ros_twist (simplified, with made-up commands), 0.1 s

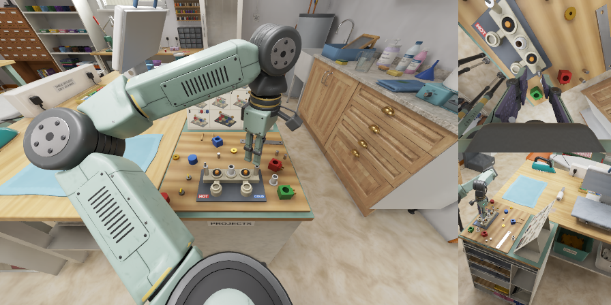R 551 -76 140, 1 0 -100, 83 -56 0, 28. Base. Head 0 43. Camera 239 0 435, 73 0 -68, 0 -100 0

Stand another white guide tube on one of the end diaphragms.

twist: {linear: {x: -0.018, y: -0.193, z: -0.050}, angular: {x: -0.04, y: 0.00, z: -1.58}}
gripper: {position: 0.028}
cmd_vel: {linear: {x: 0.000, y: 0.000}, angular: {z: 0.00}}
head: {pan: 0.00, tilt: 0.00}
